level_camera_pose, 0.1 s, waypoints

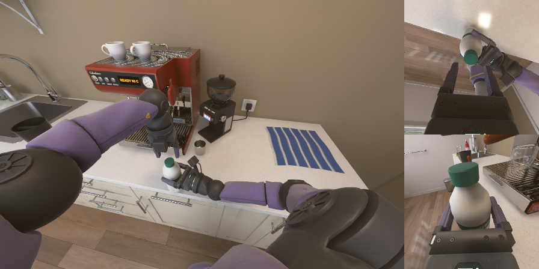R -116 437 281, -91 3 41, 41 0 91, 63. L -109 330 277, 1 100 0, 100 -1 -2, 49. Camera 543, 0 67 75, 100 0 0
R471609320409503541541500591063 L473583319501600500600499498049

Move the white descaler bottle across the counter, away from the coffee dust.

R471609320409503541541500591058 L473583319501600500600499496049
